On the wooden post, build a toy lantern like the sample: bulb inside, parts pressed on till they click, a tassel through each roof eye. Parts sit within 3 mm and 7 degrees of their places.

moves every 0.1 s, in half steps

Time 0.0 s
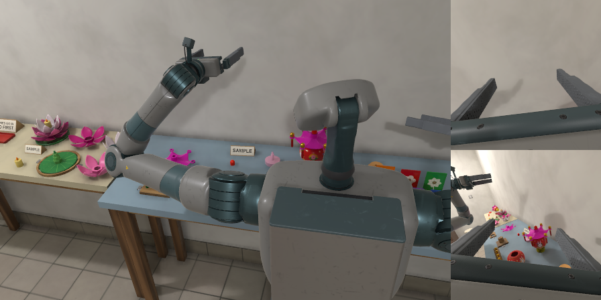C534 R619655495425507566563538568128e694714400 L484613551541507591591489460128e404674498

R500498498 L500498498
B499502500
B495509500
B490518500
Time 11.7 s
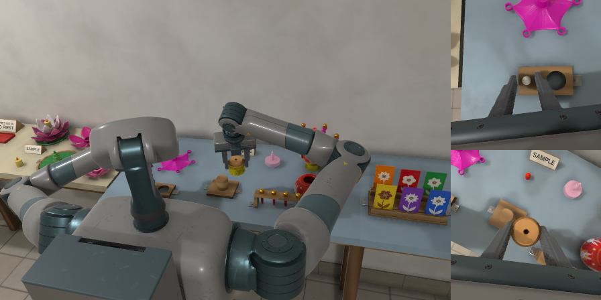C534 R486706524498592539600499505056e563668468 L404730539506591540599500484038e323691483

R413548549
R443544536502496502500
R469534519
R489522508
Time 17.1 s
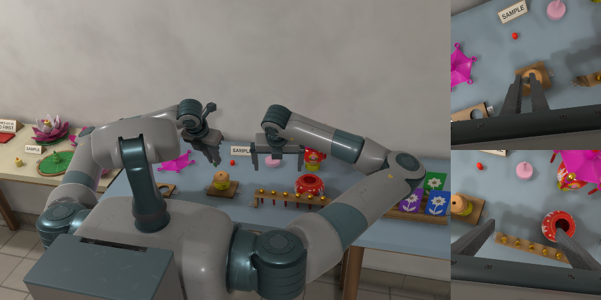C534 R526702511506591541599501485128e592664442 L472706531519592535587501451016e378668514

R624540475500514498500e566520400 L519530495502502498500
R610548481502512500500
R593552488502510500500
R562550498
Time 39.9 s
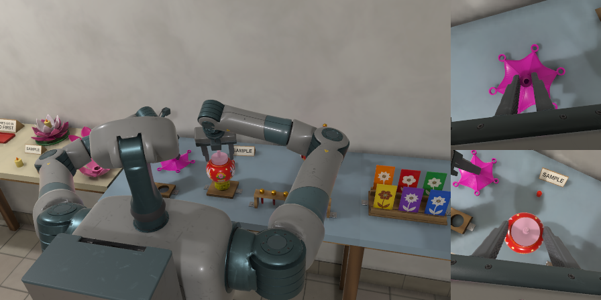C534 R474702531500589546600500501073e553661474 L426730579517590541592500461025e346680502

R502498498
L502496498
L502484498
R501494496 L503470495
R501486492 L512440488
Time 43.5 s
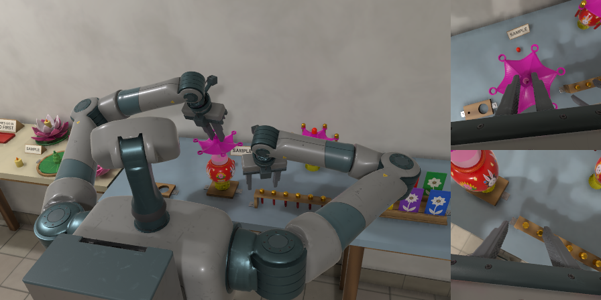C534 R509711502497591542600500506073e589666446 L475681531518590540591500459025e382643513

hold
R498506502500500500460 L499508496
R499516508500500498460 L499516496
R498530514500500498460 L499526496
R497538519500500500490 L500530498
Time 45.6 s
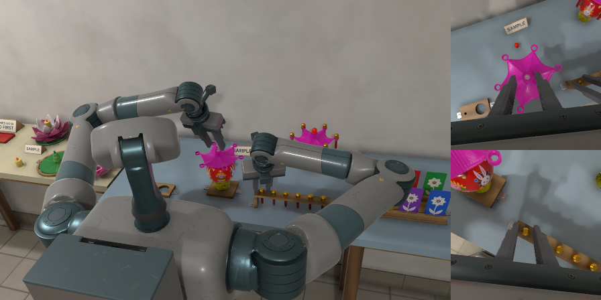C534 R508720506497591542600500506030e588671447 L473686529520590539590500455040e379648514

L448422527502528498500
L441434557502536498500
L440452577501542496500
L450478588501546496500
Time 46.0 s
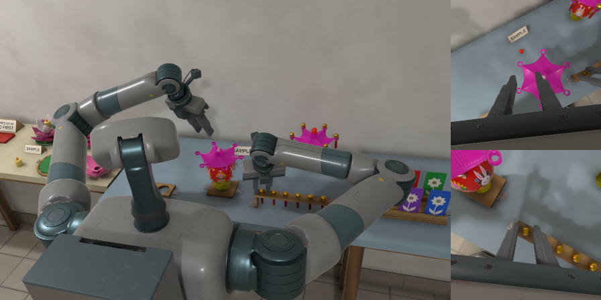C534 R508720506497591542600500506030e588671447 L464676538529589535579499439040e367645511

L463502591503546493500
L478524589505548495500
L490540583505548495500
L502554573503548495500
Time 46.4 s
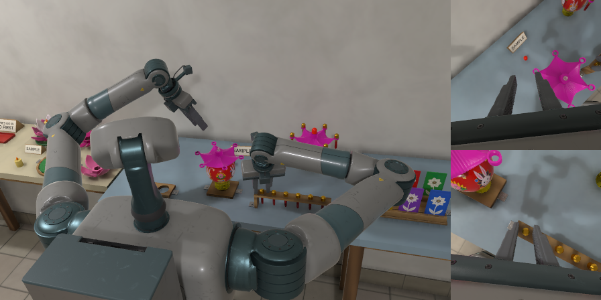C534 R508720506498591542600500506030e588671447 L460680552540588527559498420040e359652510

L509562565503548493500
L518568556503548493500
L522572549505548495500
L527576542505548495500
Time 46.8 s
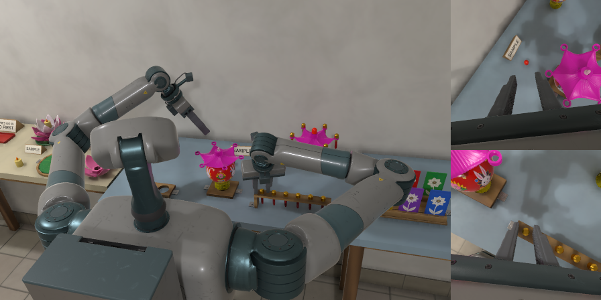C534 R508720506498591542600500506030e588671447 L462691562548586515535497407040e360661510

L533580537505548495500
L538586532503548495500
L541592528503548495500
L548598522503548495500
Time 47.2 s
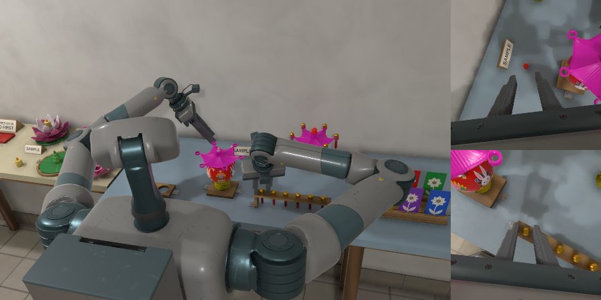C534 R508720506498591542600500506030e588671447 L468706568553585502509498400040e369669512

L554604517503546495500
L561608510503542495500
L563608502503538495500
L558596494504528497500
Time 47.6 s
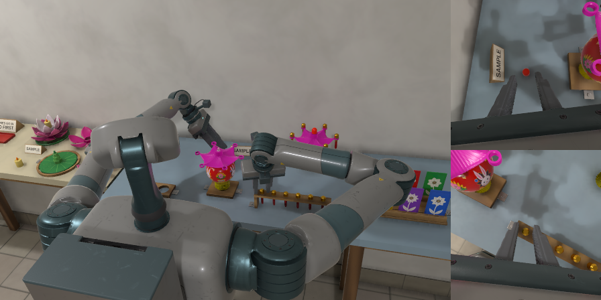C534 R508720506498591542600500506030e588671447 L478724570554583490485498401040e383677513

L549580492
L537558492502506500500
L527542491502502500500
L515524493
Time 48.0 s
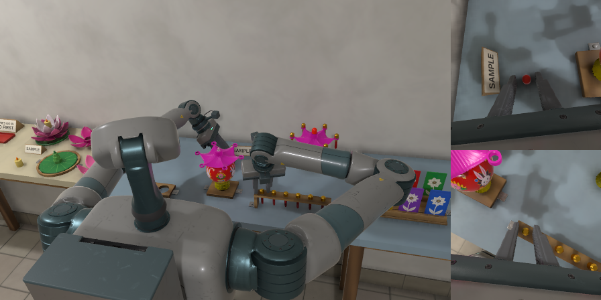C534 R508720506498591542600500506030e588671447 L485734568554583488479499402040e391682513

hold
hold
L500498498
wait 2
L500498498500500500461
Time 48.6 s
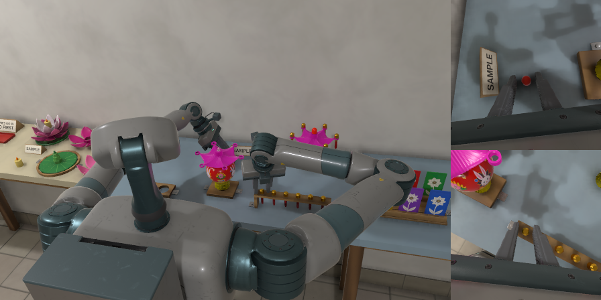C534 R508720506498591542600500506030e588671447 L485735568554583488480500402040e392683512

hold
hold
hold
L498492498
L498480498
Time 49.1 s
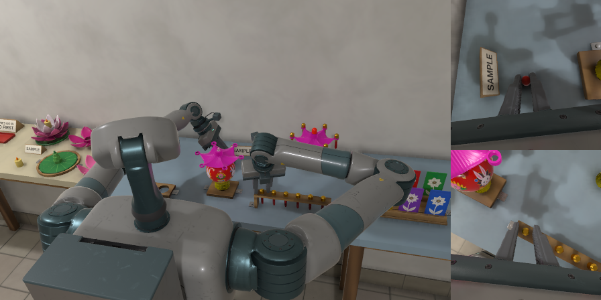C534 R508720506498591542600500506030e588671447 L485735568554583488480500402018e392683512

L487462496500496500500
L470442493500492500500
L447426489500484500500
L428410484500476498500
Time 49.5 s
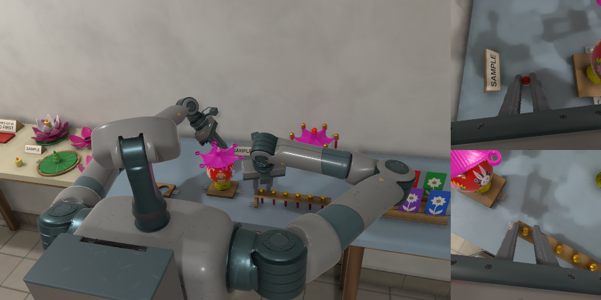C534 R508720506497591542600500506030e588671447 L482727568554584491484500401018e386680513

L417402477500468498500
L414394470500462498500
L417392463500458500500
L426392456498456500500
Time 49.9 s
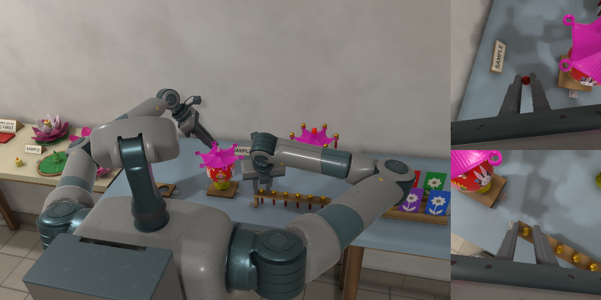C534 R508720506497591542600500506030e588671447 L468711564556583503504501400018e366675511

L436392448498454500500
L449392440498454500500
L468394430498452500500
L490398418498452500500
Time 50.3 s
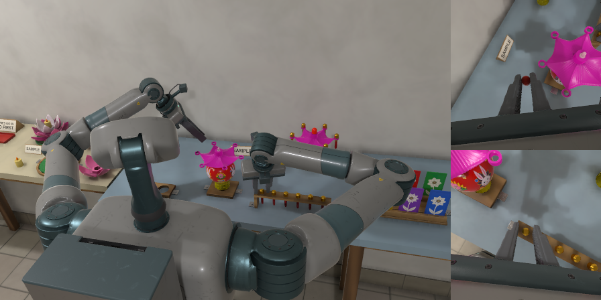C534 R508720506498591542600500506030e588671447 L459694555553583517530500405018e352666507

L517408410498454500500
L543422406500456500500
L563446406500460500500e558446521
L577474414500466500500e575454524
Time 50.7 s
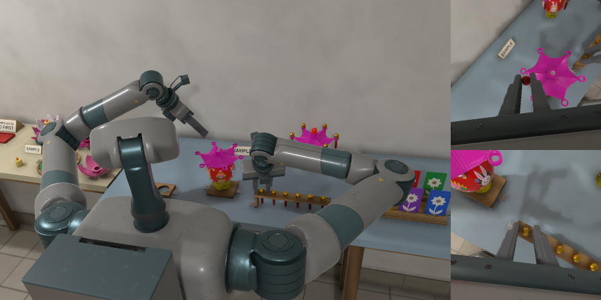C534 R508720506498591542600500506030e588671447 L464681541547583530553500415018e355656508

L573500429498474500500e573474522
L556524450498482500500e562500518
L535532470500488498500e542514511
L518532485
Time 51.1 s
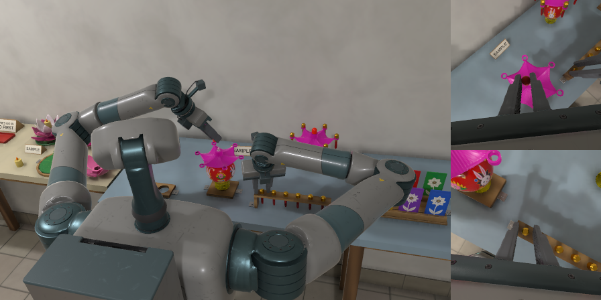C534 R508720506497591542600500506030e588671447 L474682531543584535563500423018e365654512

L507522493
L501512496500500500500
hold
hold
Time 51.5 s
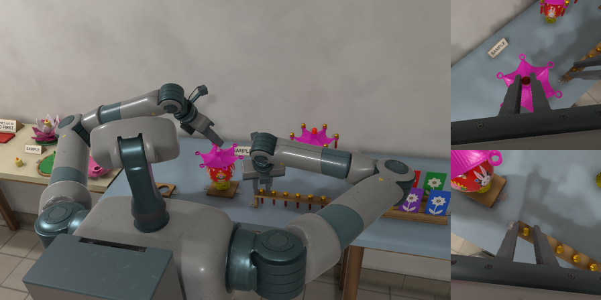C534 R508720506498591542600500506030e588671447 L475685531543583536564500423018e366655512

hold
L498498498
hold
L498506498
L497514496
L499522496
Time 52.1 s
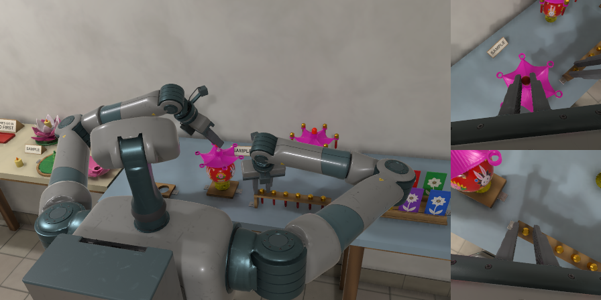C534 R508720506498591542600500506030e588671447 L475686531543583535564500423018e366656512

L499526496
L500530498
L498534498498500502500
L498534498
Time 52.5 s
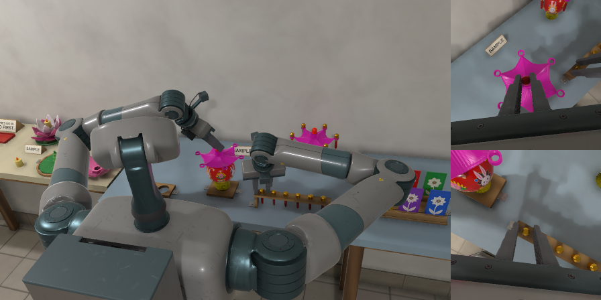C534 R508720506498591542600500506030e588671447 L475691531543583536564500423018e365659512

L497540496497500505500
hold
hold
L498530498
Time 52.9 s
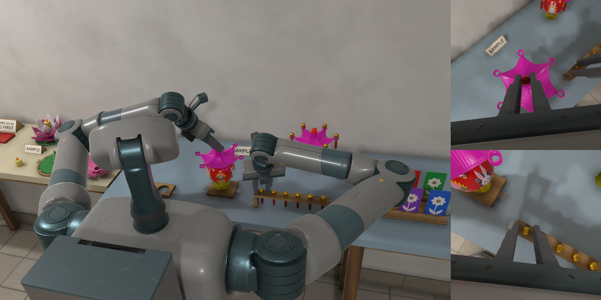C534 R508720506498591542600500506030e588671447 L475691530543582537564500423018e365660512

L498520500495500505500
L498506500496500503500
L500492500
L500482498
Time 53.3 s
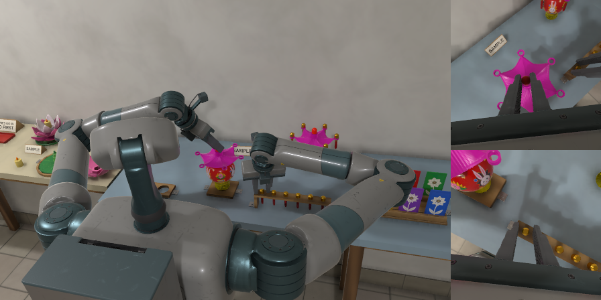C534 R508720506498591542600500506030e588671447 L475691531543583536564500423018e365660512

L500476498
L499476496
hold
hold
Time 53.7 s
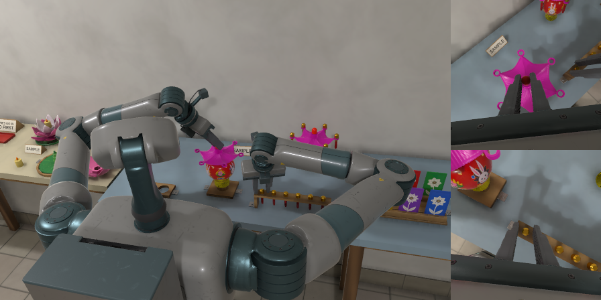C534 R508720506498591542600500506030e588671447 L475688531542583535564500423018e366657512

hold
hold
L500504498
L499510496
L499516496
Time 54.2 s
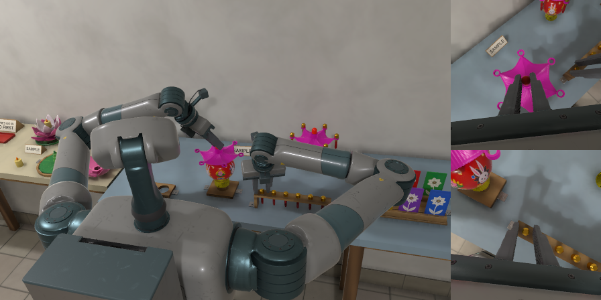C534 R508720506498591542600500506030e588671447 L475689531542583535564500423018e366658512

L498516498
hold
hold
L499500496
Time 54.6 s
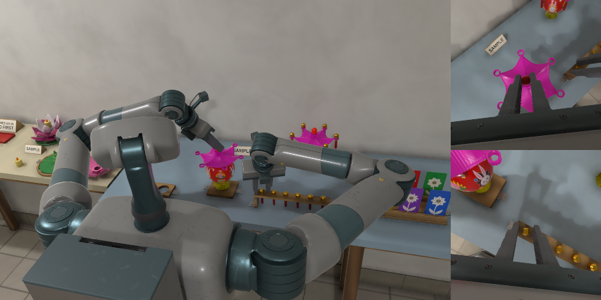C534 R508720506498591542600500506030e588671447 L475691531543583535564500423018e366659512

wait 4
L500500498
hold
hold
R500498498500500500478 L499500496500500500512
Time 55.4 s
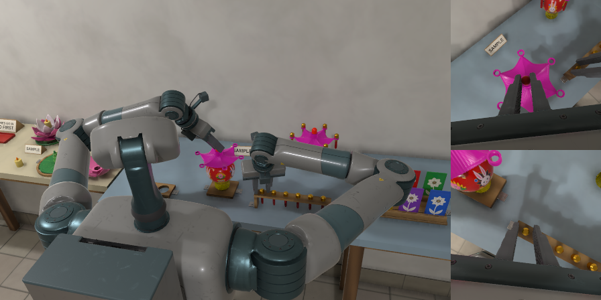C534 R508720506498591542600500506030e588671447 L475691531542583535564500423018e366659512

hold
hold
hold
R500492498
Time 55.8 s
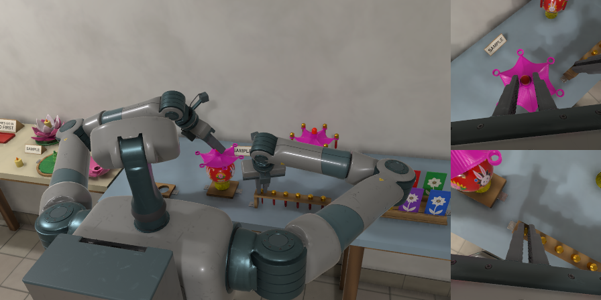C534 R508720506497591542600500506009e588671447 L475691530542583535564500423030e366659512

R500478498
R500456498 L495490495
R498432500500500500497 L490480491
R494408501500500500504e494442513 L477460484500498500500
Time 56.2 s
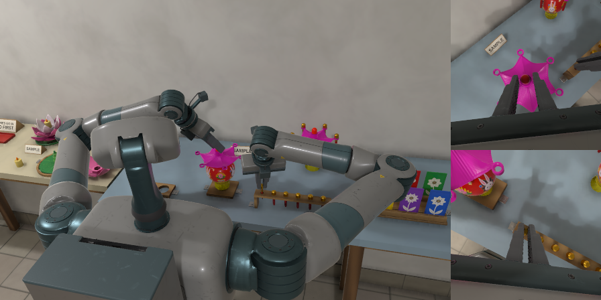C534 R508713506497591542600500506008e588668448 L474690530543583535564500423030e365659512

R488390504500498500500e487428518 L461438474500494500500e476454492
R476380512500496500500e476420526 L438424470498486500500e465446488
R461376521500494500500 L414422472496476503500e450442482
R442376530500492500500 L389436482492466503500
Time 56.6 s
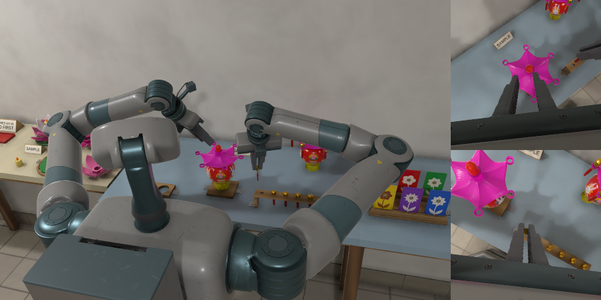C534 R504694508496591541600500509008e585656451 L464678525539584538571499429030e360651510

R430382540500492500500 L373458493492460503500
R419390546500490500500 L367478504491454506500
R409402552502490500500 L366494512491452506500
R400414555502490500500 L369506518491452506500
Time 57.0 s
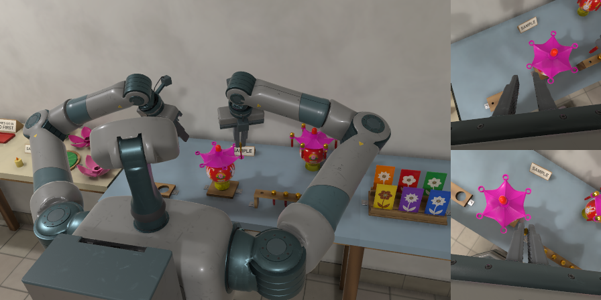C534 R491676516494591541599500514008e573644461 L443675526527587542586498449030e348647505

R393430561502490500500 L371516520491452506500
R385450564502488500500 L370522524491452506500e429508461
R382472569502488500500 L369530526491452506500e426512458
R382500569502490502500 L369532528493456505500
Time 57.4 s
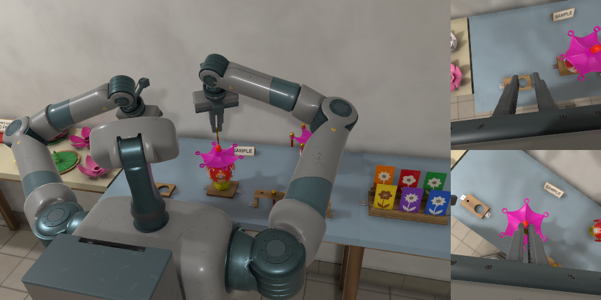C534 R472669527492591540598499520008e555636470 L422679531513589543596498474030e335648498

R387526566502492502500 L373532527495460505500
R404548555502492502500 L392530522495470505500
R428560541 L419522516496480503500
R456558526 L451514508498488502500
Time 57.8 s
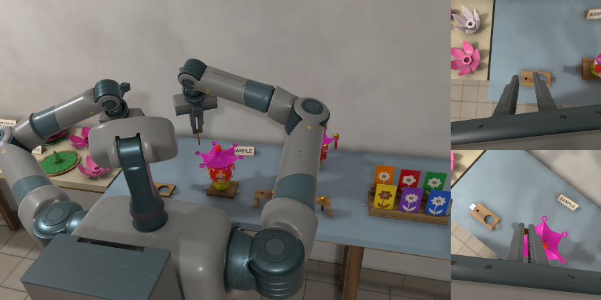C534 R457676536491591540597500524008e539639477 L404684534505591542600499490030e324651491

R480544512 L476504504
R494528503
R500512498 L500498498
hold
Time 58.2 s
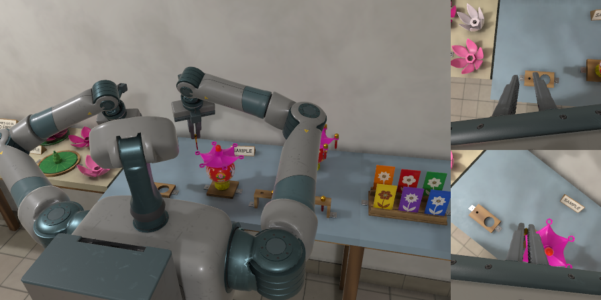C534 R455681537490591540597500524008e538642478 L402684535504591542600500492030e322652489

hold
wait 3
R503498495 L504496497
L506496497
hold
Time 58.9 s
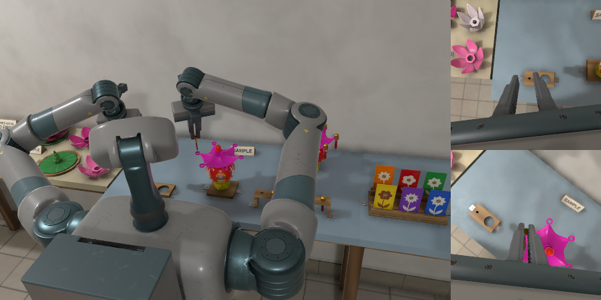C534 R455681537490591540597500524008e538642478 L403684535504591542600500492030e323652489

R504498497
hold
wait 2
R499506496
R497514494
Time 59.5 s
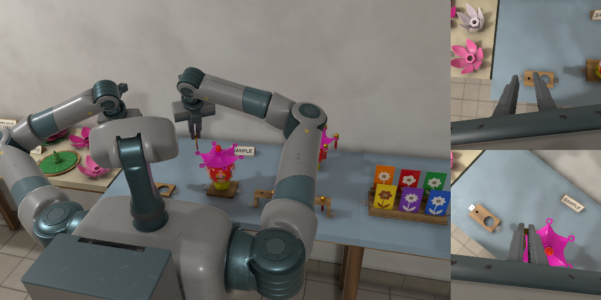C534 R455682537490591540597500524008e538643478 L403684535504591542600500492030e323652489

R497526494
R499534496
R502548498
R504558497
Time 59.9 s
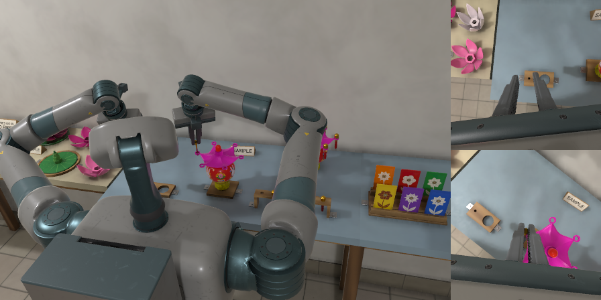C534 R455688537490591540597500524008e538646479 L403684535504591542600500492030e323652489

R502556498
R502546498
R502526498
hold
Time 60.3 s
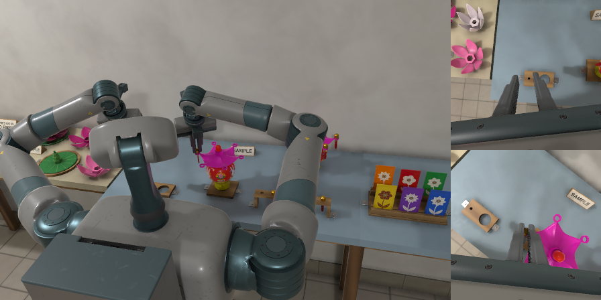C534 R455695537490591540597500524008e539651479 L403684535504591542600500492030e323652489

hold
hold
R502496498500500500521
R501494496
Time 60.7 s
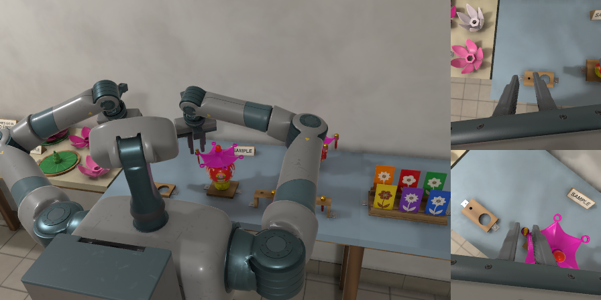C534 R455695536490591540597500524029e539651479 L403684535504591542600500492030e323652489

R503484491
R506470485
R512452474
R524436461500502500500
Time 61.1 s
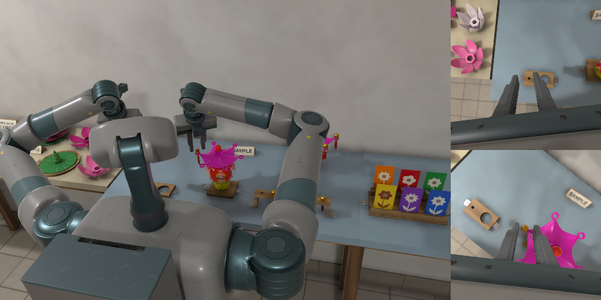C534 R456691534490591540597500524029e540649478 L403684535504591542600500492030e323652489

R546434448500506500500
R570440435500508500500
R595462427500512500500
R609478423498514500500
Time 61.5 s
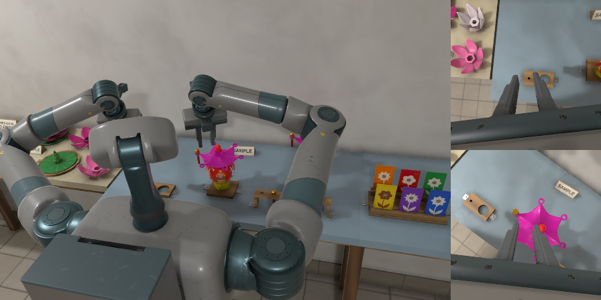C534 R467682524492591541598500520029e549644474 L403684535504591542600500492030e323652489

R617500424498516500500
R621516425498518500500
R620532429498518498500 L500498498
R620544431498520498500
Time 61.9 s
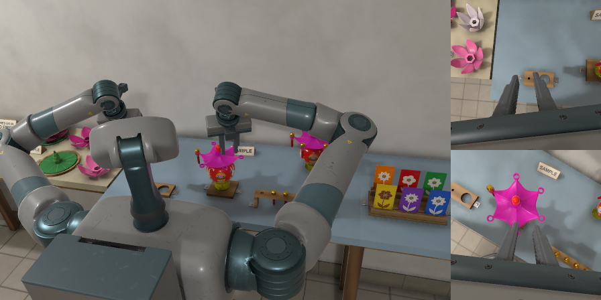C534 R486684513496591542599500510029e566646465 L403684535504591542600500492030e323652489

R617556436498518498500
R614566440498518500500
R608576445498518500500e585552425
R601584451496518501500e578552424
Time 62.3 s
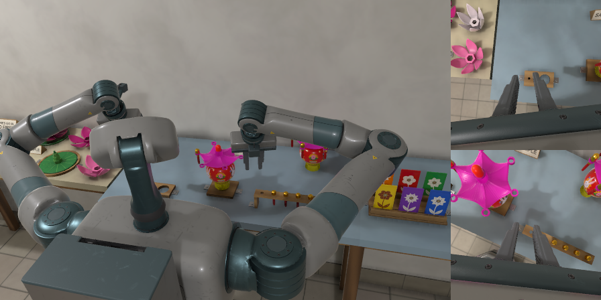C534 R505695504500591541600500500029e582653454 L403684535504591542600500492030e323652489

R591594462498516498500
R581600474498512498500
R560598492498508498500
R537586506498506500500
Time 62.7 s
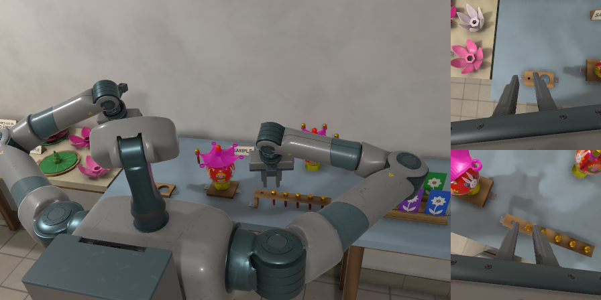C534 R517711501503592540600500493029e592663443 L403684535504591542600500492030e323652489

R518568513500504500500
R507550515
hold
R501512504
